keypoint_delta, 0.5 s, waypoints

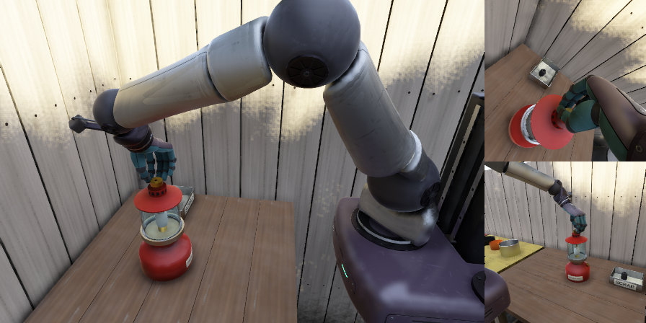R -216 364 605, 0 100 1, 12 -1 99, 1, tips 22 46 119, 21 59 123, 4 65 125, -12 63 121, -28 64 110. Base. Camera 1457, 0 46 89, 100 -1 0

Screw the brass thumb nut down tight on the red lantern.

R500500498495499454505499547t493469505i500518502m500513501r500514500l500515499
